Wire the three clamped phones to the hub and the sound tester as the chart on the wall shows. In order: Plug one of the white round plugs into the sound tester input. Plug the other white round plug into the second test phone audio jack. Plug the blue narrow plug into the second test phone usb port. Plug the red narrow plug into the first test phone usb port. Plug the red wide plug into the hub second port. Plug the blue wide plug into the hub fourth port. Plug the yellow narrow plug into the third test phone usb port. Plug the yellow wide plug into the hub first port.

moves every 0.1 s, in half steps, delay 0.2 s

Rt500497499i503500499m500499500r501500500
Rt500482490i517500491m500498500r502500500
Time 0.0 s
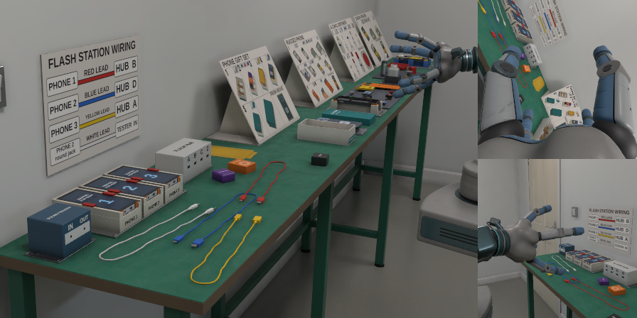C516 R617571740401512509504464593160t500407658i593500658m500593658r407500658e699531688

Rt500473483i518500490m500480506r520500506
Rt500474482i518500489m500480506r520500506
Rt500483486i517500488m500480505r520500505
Ri516500488m500480503r520500503
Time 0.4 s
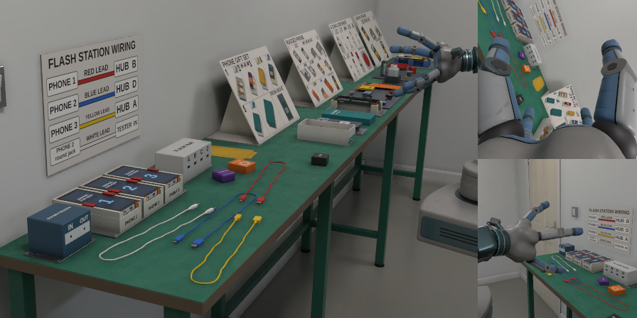C516 R617571740401512509504464593160t500386646i607500650m500584660r416500660e699531688

Ri512500490m500480502r520500502
Rm500480501r520500501
Ri503500497m500480500r520500500
Ri502500497m500480498r520500498
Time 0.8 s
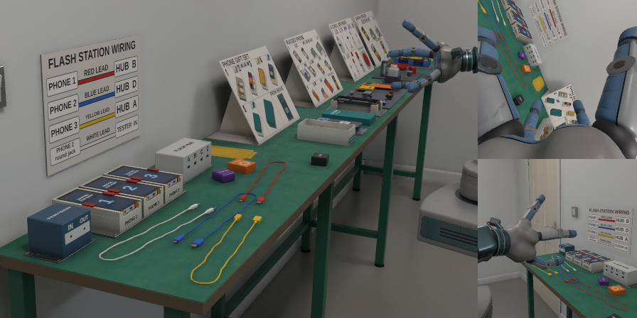C516 R617571740401512509504464593160t500377638i625500637m500558665r442500665e699531688

Rm500480497r520500497
Ri502500498m500480496r520500496
Rm500481495r519500495
Rm500483495r517500495
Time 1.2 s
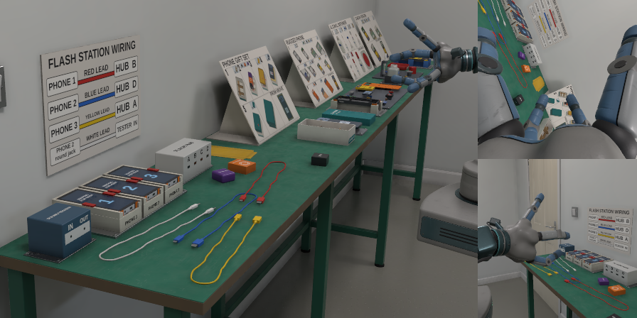C516 R617571740401512509504464593138t500377638i627500635m500534662r466500662e699531688

hold
Rm500494498r506500498 B500500505
B500500513
B500500523
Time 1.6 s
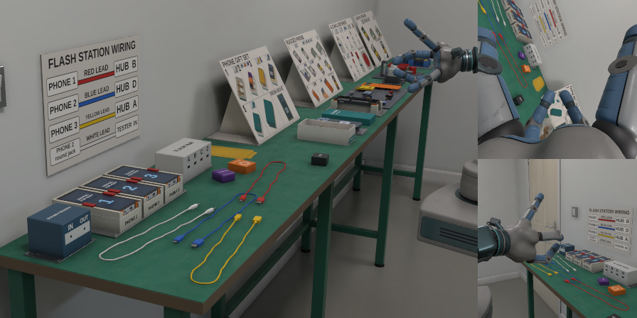C516 R617571740401512509504464593123t500377638i628500635m500519658r481500658e699531688

R498500499 B500500531
B500500539
B500500547
B500500554
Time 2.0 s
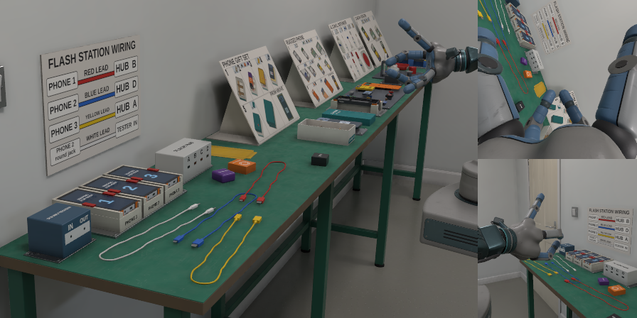C516 R610571736401511502497464593122t500377639i628500634m500518658r482500658e697531690

B500500559
B500500565
R498500499 B500500570
B500500575
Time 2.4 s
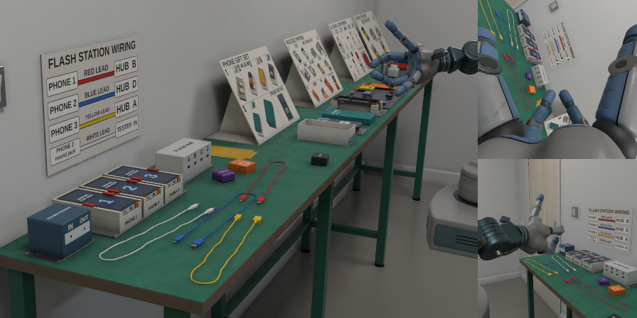C516 R595571723402512482479464591122t500377639i628500634m500518658r482500658e689531695

B500500578
B500500581
B500500582
B500500583
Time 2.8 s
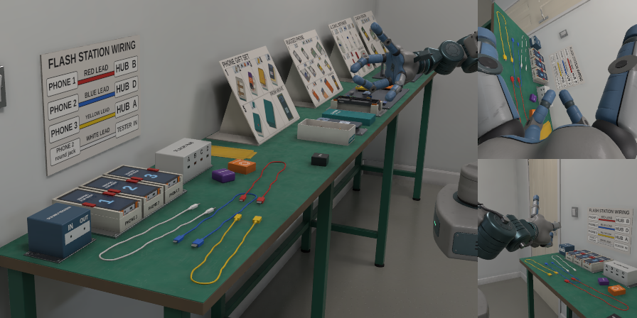C516 R583571706408512463461464585122t500377639i628500634m500518658r482500658e682531697

B500500582
B500500581
B500500579
B500500576
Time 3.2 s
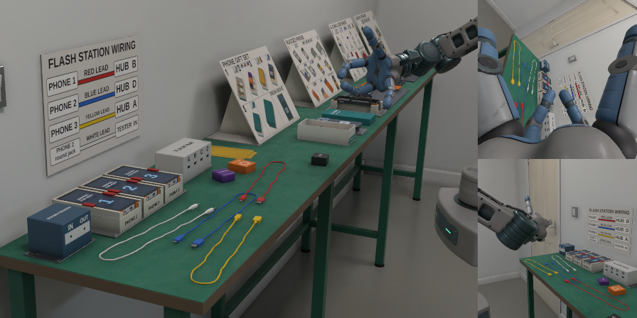C516 R572571680421512439440464571122t500377639i628500634m500518658r482500658e668531698

B500500572
B500500567
B500500562
B500500555
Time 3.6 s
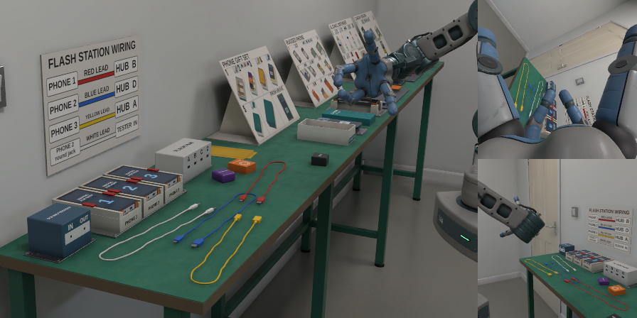C516 R568571660435512425427464558122t500377639i628500634m500518658r482500658e660531697

B500500548
B500500540
R501500503 B500500532
B500500524
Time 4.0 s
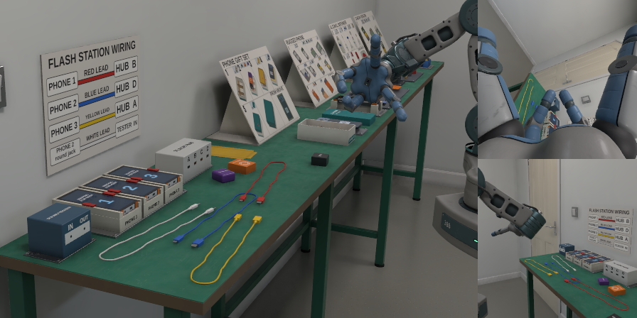C516 R569571643448512416418464546122t500377639i628500634m500518658r482500658e653531694

B500500516
B500500507
B506500501
B517500499
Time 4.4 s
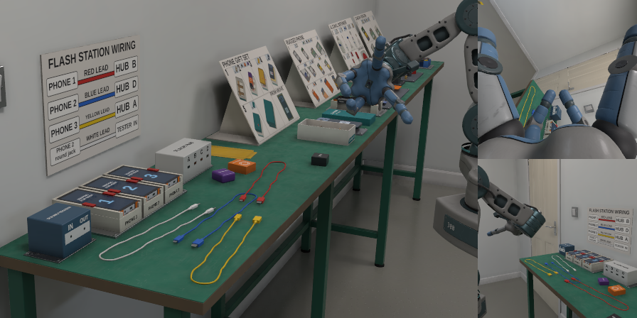C516 R569571637453512412416464540122t500377639i628500634m500518658r482500658e650531693

B531500499
R495502497 B543500499
B553500500
B559500500
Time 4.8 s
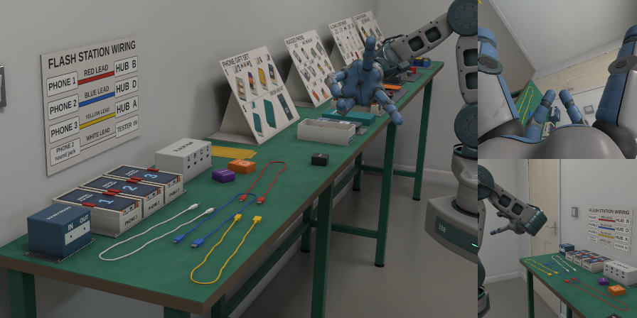C516 R561571633453511412416464540122t500377639i628500634m500518658r482500658e643531690

B561500500
B559500499
B554500499
B545500499
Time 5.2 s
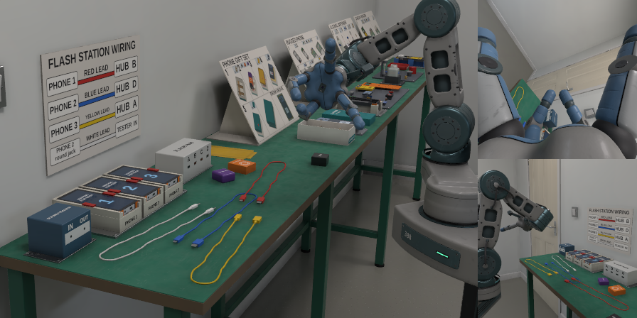C516 R538571621453512412416464540121t500377639i628500634m500518658r482500658e621531678

B533500500
B520500500
hold
hold
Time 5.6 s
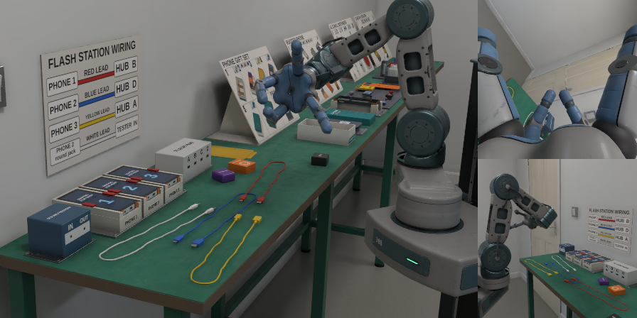C516 R522572613453512412416464540121t500378639i628500634m500518658r482500658e604531669

hold
hold
hold
hold
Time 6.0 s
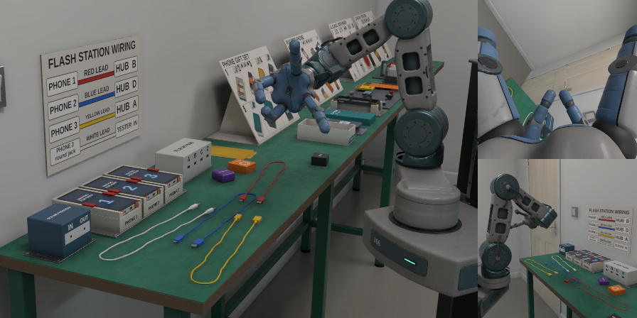C516 R522571613453512412416464540121t500378639i628500634m500518658r482500658e602531669

hold
hold
hold
Re494496495
R493502501501502498500
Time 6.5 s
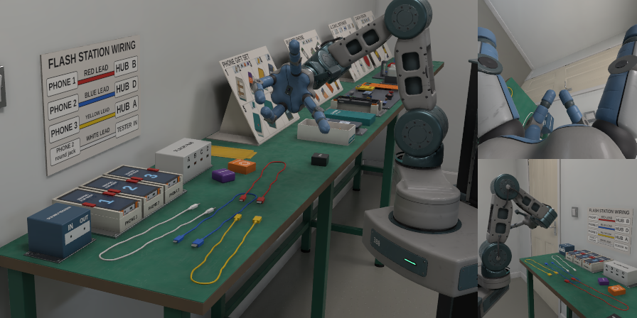C516 R522571613453512412416464540121t500378639i628500634m500518658r482500658e602531669

R480508503502508496500
R461514511501516494500
R439522518502524487500
R419528521504530484500
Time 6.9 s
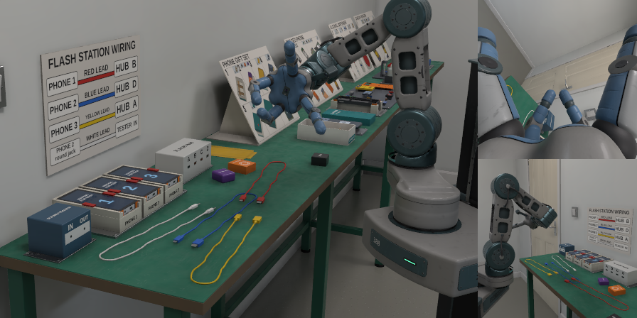C516 R519572613450513414417465543121t500378639i628500634m500518658r482500658e601531668

R416530529504534484500
R418530532502536483500
R424530535500538482500
R427530537500538482500
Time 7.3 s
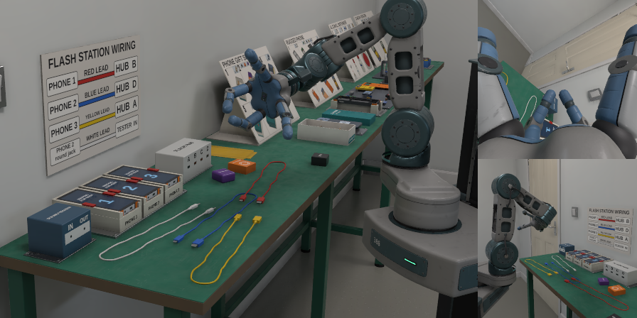C516 R503578619435521427424473559121t500378639i628500634m500518658r482500658e599531666

R431532539500538482500
R433530542499538484500
R437530544499538484500
R443530545497538483500
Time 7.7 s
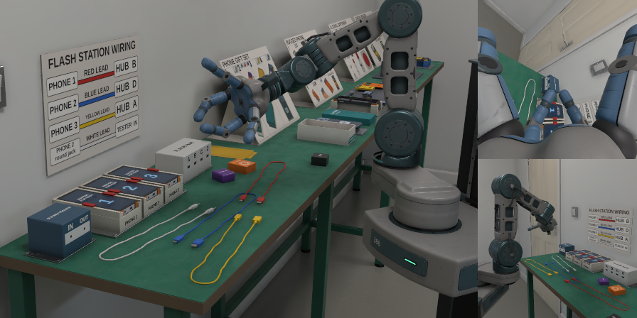C516 R487585627422529445439483577121t500378639i628500634m500518658r482500658e596530664

R448530545495538484500e484500492
R452530545495538484500e481500493
R458528546495538484500
R461528545494538486500
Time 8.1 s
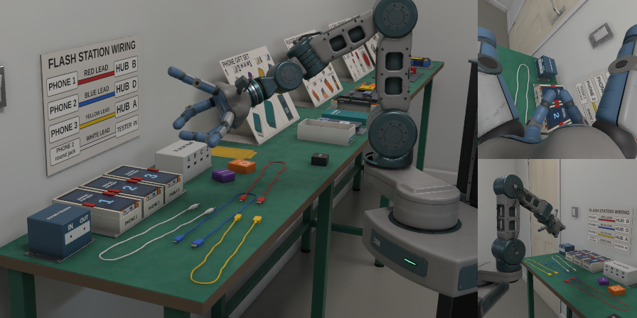C516 R475592636414538465459492591121t500378639i628500634m500518658r482500658e592530661

R464528544494538486500
R470528545494538486500
R474528543493538487500
R478528543493540487500
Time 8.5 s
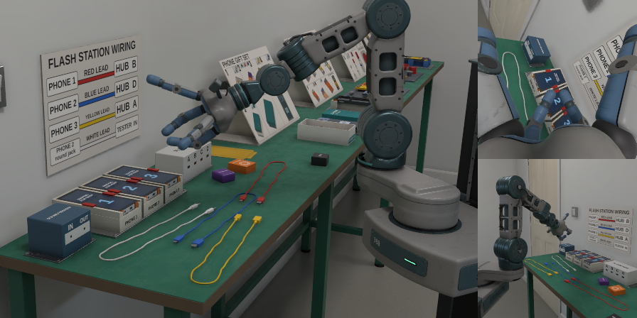C516 R467598646413546485483499599121t500378639i628500634m500518658r482500658e587530659

R482528540491540486500
R485528537490538488500
R489526535489536490500
R492526534489536490500
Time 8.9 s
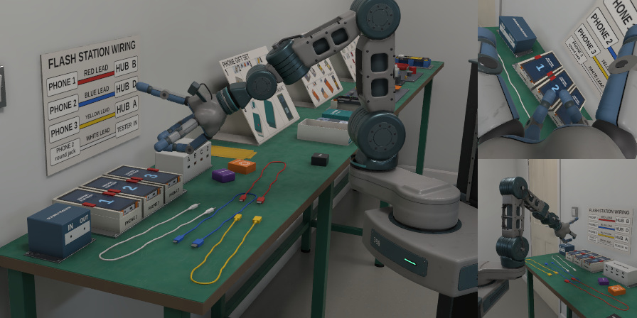C516 R463605656417555508514507599121t500378639i628500634m500518658r482500658e578530654

R495526531489538490500
R497526528489538490500
R499526524488538492500
R502526523490538493500
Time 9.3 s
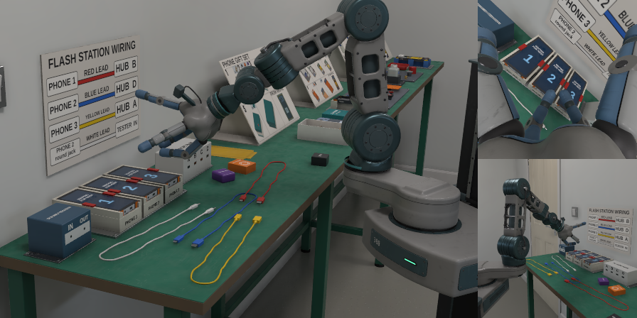C516 R462610663424561522536513592121t500378639i628500634m500518658r482500658e572531651

R505526521490538493500
R507524517488536492500
R508524515488536494500
R510524512488538494500
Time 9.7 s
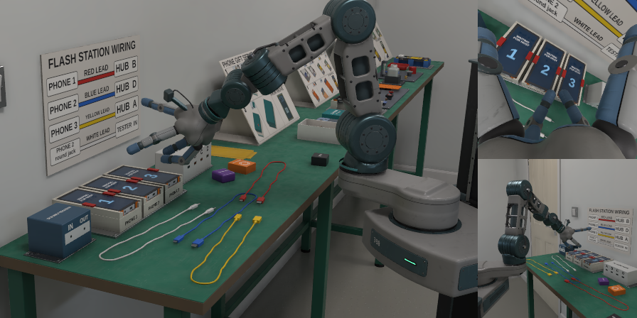C516 R463615668435567536560518578121t500378639i628500634m500518658r482500658e564532647

R510524507488538496500
R509522505488538496500
R509520505487538498500
R509518505491538500500
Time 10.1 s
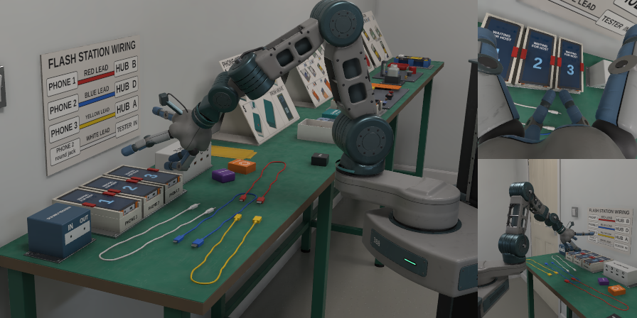C516 R465620670448573545579522557121t500378639i628500634m500518658r482500658e557533642

R507516504493536501500
R504512505494536504500
R504508506495538504500
R506508505497538505500
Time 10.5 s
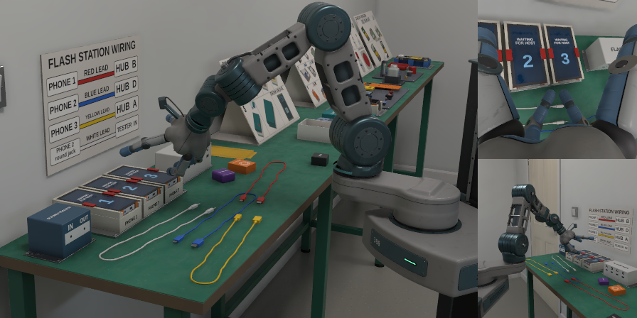C516 R467624671461576552591525532121t500378639i628500634m500518658r482500658e550535638

R505508503497538505500
R506508501499536506500
R506508501499534506500
R505508498499530506500e469510473
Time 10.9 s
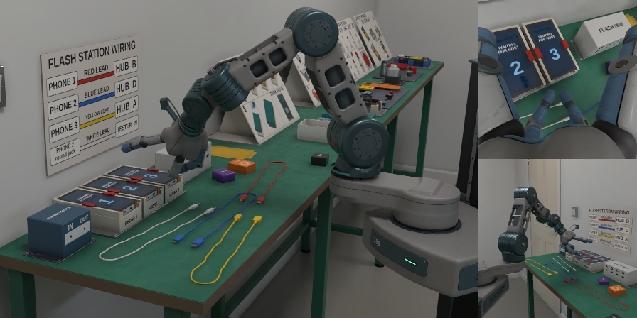C516 R468626673473577558595530505121t500378639i628500634m500518658r482500658e543538634

R503506499498524504500e471502456
R503504495499518502500e477498443
R506504492501516503500e484502452
R508504497501516503500e486506461
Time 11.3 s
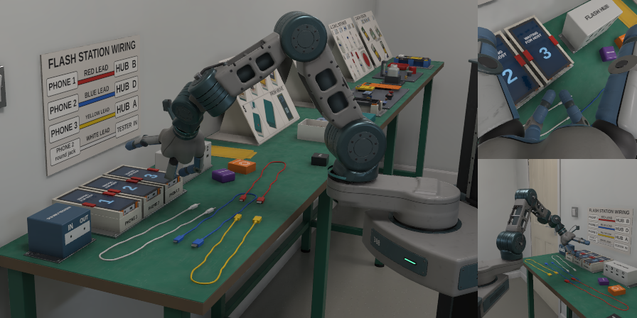C516 R469627673483577562593533485121t500378639i628500634m500518658r482500658e537539628

R504504500501516503500e485508463
R504506493500520504500e482516452
R508508488500528504500e478528442
R513510489499534506500e476544438
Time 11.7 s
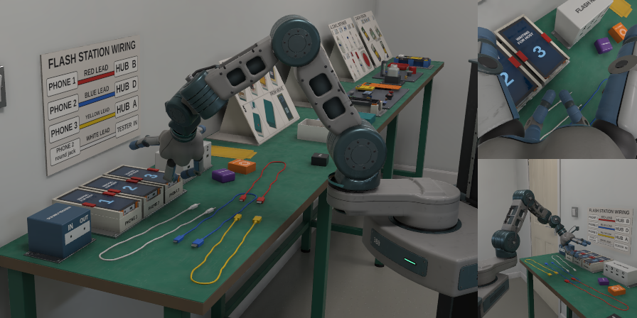C516 R471628672489577563590535474121t500378639i628500634m500518658r482500658e533540619

R513512489501536507500e476554445
R515512488503538508500e476564454
R514514485504540506500e474568464
R514516482502538505500e472572472
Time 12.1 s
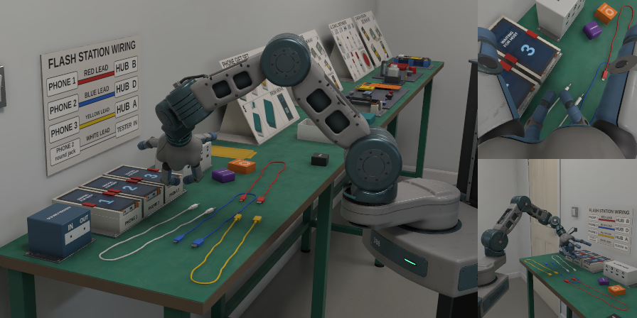C516 R474631669502577564577539450121t500378639i628500634m500518658r482500658e528552605

R513518480502538505500e470568480
R514520478503538508500e470564484
R510524476504536506500e464560491
R506530479503530504500e467562494
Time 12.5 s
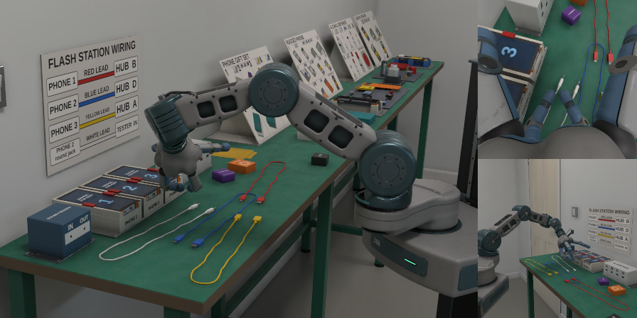C516 R477634665516577562559543432121t500378639i628500634m500518658r482500658e522565600

R500536482501522503500e470556498
R497532487501514503500e479546498
R496522494
R498512499
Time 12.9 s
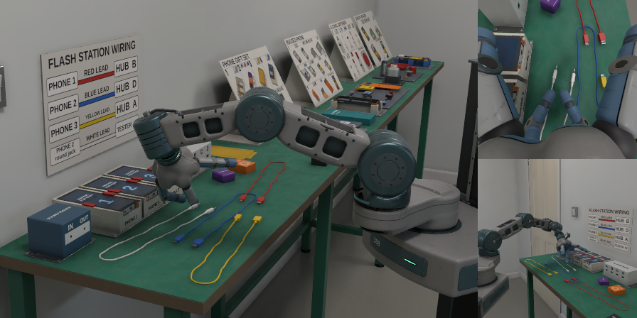C516 R478641661524577560545546423121t500378639i628500634m500518658r482500658e516577599

R500504500t500496497
hold
hold
hold
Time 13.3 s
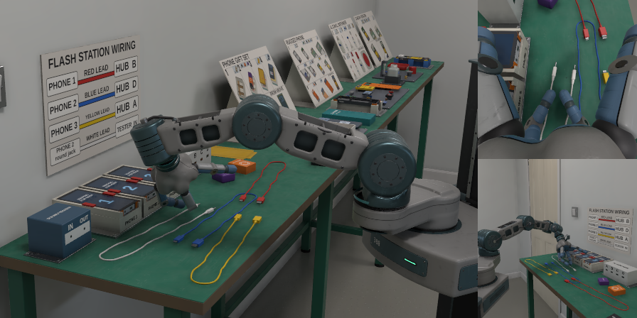C516 R477642660524577560544546423124t500375637i628500634m500518658r482500658e516578599

R500500509498504499500
R500502518498510499500
R501506532497516501500
R504508540496520503500
R507514539495518504500
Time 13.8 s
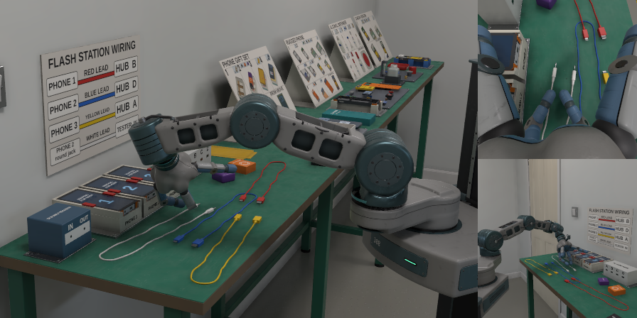C516 R478642662527577558542545421125t500374636i628500634m500518658r482500658e514578602

R508522533495512502500
R507524517497506501500
R502522505
R500516500500502500500
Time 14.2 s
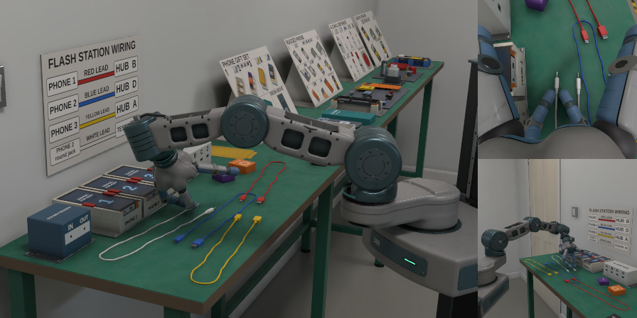C516 R479646670532579552531543415125t500374636i628500634m500518658r482500658e510582611

R500512500m500502501r498500501
Rm500506502r495500502
Rm500509504r491500504
Rm500513505r488500505
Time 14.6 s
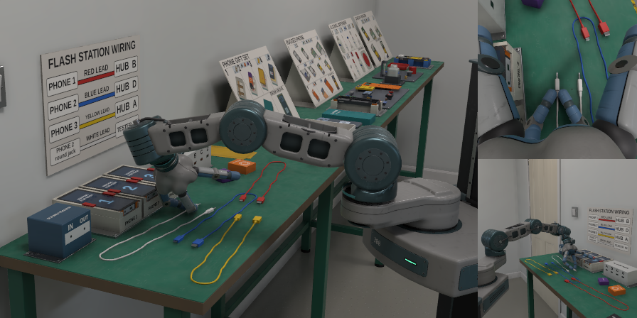C516 R479648670532579552530543415122t500374636i628500634m500514656r486500656e509584611

Rm500515506r485500506
Rm500517506r483500506
Rm500483490r517500490
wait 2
Rm500492495r508500495
hold
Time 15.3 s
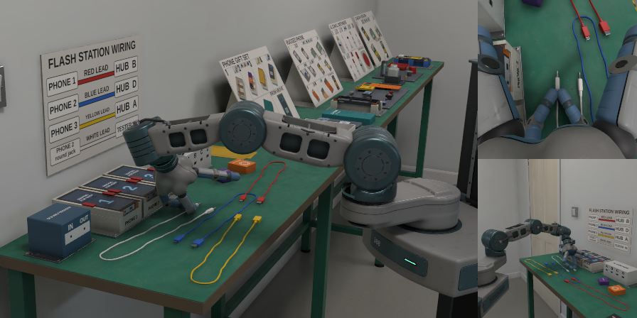C516 R479649670533579552530543415117t500374636i628500634m500509653r491500653e509584611

Rr508500496
Rm500492496
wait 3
R498490499500498500500
R496474494500494500500
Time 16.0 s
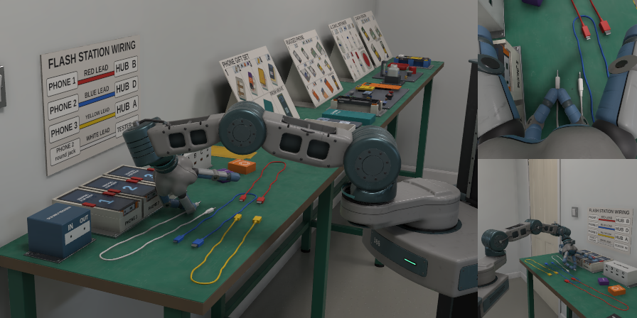C516 R479649670533579552530543415117t500374636i628500634m500509653r491500653e509584611

R496452487500486500500e517462480
R496438478497478501500e532448469
R493434465496470503500e545444456
R489440456496464503500
